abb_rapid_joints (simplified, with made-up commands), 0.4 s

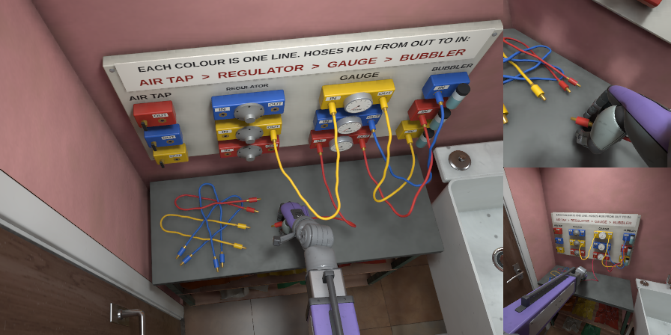R joints 10 74 50 20 -41 -10, 658 -40 18, -3 23 -97, 99 -11 -5, 8, tips 15 29 122, 15 66 123, 6 36 87, -9 31 78, -18 32 70. Torso joints 686. Base. Camera 327 128 1277, 38 -9 -92, -24 -97 0
MoveAbsJ [10.2,73.5,50.1,19.6,-41.3,-10.3], v10, fine, tool0;
g_MoveTo 7.6;
Set_thumb [15.1,28.6,122.1];
Set_index [15.3,66.1,122.6];
Set_middle [6.2,36.3,86.8];
Set_ring [-8.8,31.4,78.1];
Set_little [-18.4,32.3,70.0];
Set_torso [686.5];
Set_base [0.0,0.0,0.0];

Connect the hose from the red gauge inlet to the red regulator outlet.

MoveAbsJ [10.4,73.9,49.6,19.7,-41.7,-10.4], v10, fine, tool0;
g_MoveTo 7.9;
Set_thumb [15.1,28.6,122.0];
Set_index [15.5,65.5,122.4];
Set_middle [6.2,36.5,87.0];
Set_ring [-8.6,31.2,76.8];
Set_little [-17.7,32.1,70.0];
Set_base [0.2,0.0,0.0];
